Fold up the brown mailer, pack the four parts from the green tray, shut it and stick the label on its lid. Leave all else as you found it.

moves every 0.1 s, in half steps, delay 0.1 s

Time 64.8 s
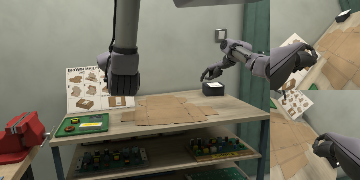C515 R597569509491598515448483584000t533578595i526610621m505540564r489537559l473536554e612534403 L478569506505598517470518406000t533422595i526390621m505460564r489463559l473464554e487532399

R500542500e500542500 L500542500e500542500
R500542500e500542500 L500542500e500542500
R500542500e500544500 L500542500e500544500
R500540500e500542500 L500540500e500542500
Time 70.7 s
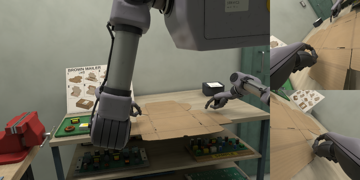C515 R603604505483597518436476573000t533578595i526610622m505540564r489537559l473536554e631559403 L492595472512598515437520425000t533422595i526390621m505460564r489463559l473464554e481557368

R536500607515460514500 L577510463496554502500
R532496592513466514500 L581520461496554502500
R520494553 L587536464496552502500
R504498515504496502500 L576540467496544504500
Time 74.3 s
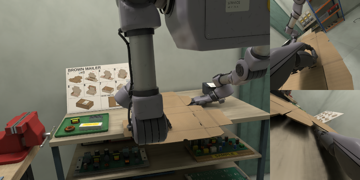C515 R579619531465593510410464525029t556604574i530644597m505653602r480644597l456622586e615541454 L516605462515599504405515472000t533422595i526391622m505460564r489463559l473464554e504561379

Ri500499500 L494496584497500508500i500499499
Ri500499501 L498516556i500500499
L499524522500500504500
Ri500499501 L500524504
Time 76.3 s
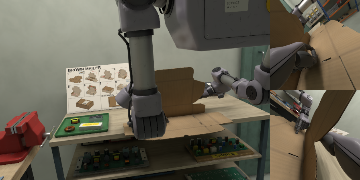C515 R563600503453588505412453509029t554604574i530644597m505653602r480644597l456622586e611558422 L516608476515596522412523459000t533422595i527387621m505460564r489463559l473464554e504561381

R505514470 L506516481524470503500
R500506498t503499500 L501512492507488505500
R494488552t504498500 Li499510503
R493482596 L496510498
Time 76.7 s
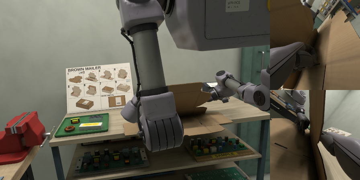C515 R564603497453588505412453510029t555604574i530644597m505653602r480644597l456622586e612559416 L517609473510589544424535445000t532421594i527389621m505460564r489463559l473464554e511558365

R495496612500504500500 Lt500502501i499511503
R510516606506508501500 Li499512503
R540530589518510502500t502499500
R576528571528512501500 Lt500502502i499512504
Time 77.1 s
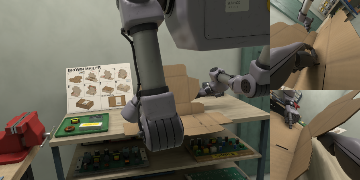C515 R563602517453588507413452511031t558603574i530644597m505653602r480644597l456622586e611552437 L517609473510589544424535445000t533421593i527389621m505460564r489463559l473464554e511558365

R606516544530516501500t498501500 Li499513504
R620502526528518501500t497502500 Lt500502503
R623496512522518501500
R619484500516518500500t498501500 Lt501503503
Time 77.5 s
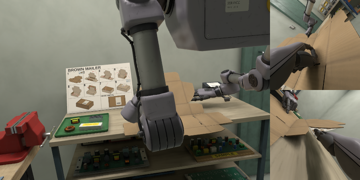C515 R583605529453584528415449511030t558603574i530644597m505653602r480644597l456622586e624549441 L517609474510589544424535445000t532421593i527389621m505460564r489463559l473464554e511558365

R620464474506520499500 Li499513504
R607452446496520500500
R579460425494518503500 Lt500503503
R551474409495518505500
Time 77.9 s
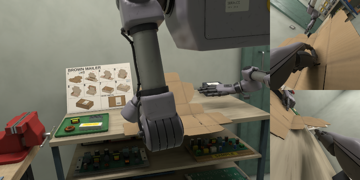C515 R610597524459583539417449521029t556604574i530644597m505653602r480644597l456622586e649549422 L517609474510589544424535445000t533422594i526390621m505460564r489463559l473464554e511558365

R529490393499520508500
R518500381501520508500
R514506365501518510500
R513504375501516508500 Li499513504
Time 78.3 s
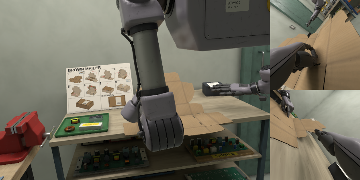C515 R617595505461581544422446532029t556604574i530644597m505653602r480644597l456622586e662545402 L517609474510589543424535445000t533422594i526390621m505460564r489463559l473464554e511558365

R507504426 Lt501502503
R498502480500502502500
hold
hold
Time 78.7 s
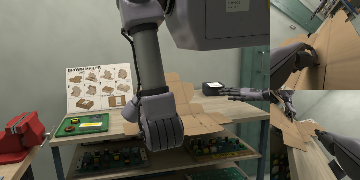C515 R618595489462580547427443537029t556604574i530644597m505653602r480644597l456622586e672536388 L517609474510589544424535445000t533422594i526390621m505460564r489463559l473464554e511558365

Lt500503503
hold
hold
R498502498
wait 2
R500500498
hold
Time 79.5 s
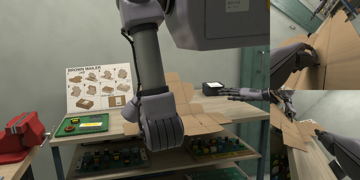C515 R618596489461580547427443537029t556604574i530644597m505653602r480644597l456622586e672536388 L517609474510589544424535445000t533422595i526390621m505460564r489463559l473464554e511558365

Rt500498502i500497504m500495505r500500501
Rt500493508i499489511m500463523r502483514l501496504
Rt495487514i498483516m500409514r507429522l508464519
Rt487481517i497472519m500395469r509397487l516425504
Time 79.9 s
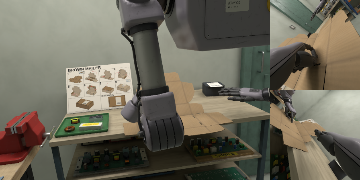C515 R618595489461580547427443537019t555600579i529637604m505632618r481635606l456619589e672536388 L517609474510589544424535445000t533422595i526390621m505460564r489463559l473464554e511558365

Rt480481513m500428440r506416450l516422470
Rt484486509i498485508m500475448r502462441l509451454 Lt500503502
Rt491494502i499494503r500495467
Rt497497500m500500494l500500485 Li499512504
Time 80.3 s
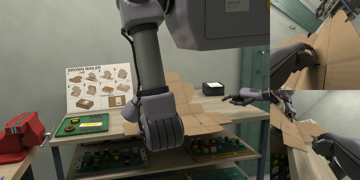C515 R618596489461580547427443537000t537581594i527613620m505540570r489537570l473536570e672536388 L517609474510589544424535445000t533422595i526390621m505460564r489463559l473464554e511558365

R497500494t498499499r500500497 L496510496
R488504446505502505500t498499501l500501496 L497496494t500502503
R475510382511504509500t498499500 L496478496
R465518351515506510500 L496474500487514505500t500499500i499510503
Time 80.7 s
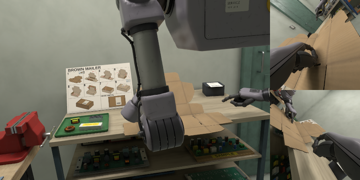C515 R617595485461578548427441536000t533579594i526610621m505540564r489537559l473536555e673534386 L517608474510590543424535445000t533424596i526392622m505460564r489463559l473464554e511558364

R458520358515508510500 L493480507473532507500t500498498i500502500
R449524381517508510500 L488486519463546508500i501494498
R444528397517506512500 L490492519459550507500i501489496
R439532416515506512500 L494498513463542506500
